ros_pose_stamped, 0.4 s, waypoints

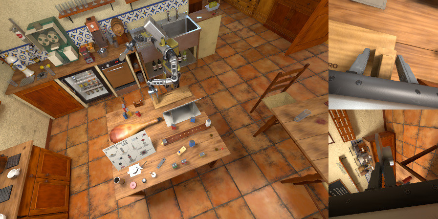R 475 -259 417, 88 0 -47, -47 0 -88, 7. L 449 392 128, 9 43 -90, 98 -19 0, 57. Base. Camera 708 1407 1421, -17 -52 -83, -85 50 -14
right_pose: {position: {x: 0.4749, y: -0.2592, z: 0.4167}, orientation: {x: -0.607, y: 0.607, z: -0.363, w: 0.362}}
right_gripper: {position: 0.0067}
left_pose: {position: {x: 0.4489, y: 0.3921, z: 0.1284}, orientation: {x: -0.753, y: -0.619, z: -0.173, w: 0.140}}
left_gripper: {position: 0.0568}
base: {forward: 0.0000, left: 0.0000, turn_left: 0.000}

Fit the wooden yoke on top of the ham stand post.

right_pose: {position: {x: 0.4743, y: -0.2592, z: 0.4181}, orientation: {x: -0.606, y: 0.606, z: -0.365, w: 0.365}}
right_gripper: {position: 0.0000}
left_pose: {position: {x: 0.4545, y: 0.3417, z: 0.2464}, orientation: {x: -0.838, y: -0.510, z: -0.177, w: 0.081}}
base: {forward: -0.0001, left: 0.0000, turn_left: 0.000}
